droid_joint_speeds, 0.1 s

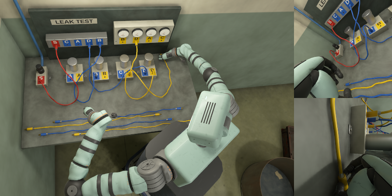R joints 39 47 -33 37 135 -55 -121, 589 -441 2, 61 -14 -78, 21 98 0, 3, tips 15 27 89, 16 49 91, 5 37 58. L joints 44 68 -33 129 83 -108 92, 442 257 233, 1 10 -100, -100 1 -1, 15, tips 14 -20 91, 14 -58 91, 6 -37 63. Torso joints 337. Base. Camera 69 409 1340, 23 -37 -90, -66 -74 14

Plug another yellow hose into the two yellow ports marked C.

[0.00, 0.00, 0.00, -0.01, 0.00, 0.00, 0.00, 1.00, 0.001, 0.012, 0.000, 0.001, -0.011, 0.001, 0.000, 0.000, 0.000, 0.00, 0.00, 0.00, 0.00, 0.00, 0.00, 0.00, 0.81, 0.000, 0.000, 0.000, 0.000, 0.000, 0.000, 0.000, 0.000, 0.000, 0.000, 0.000, 0.000, 0.00]
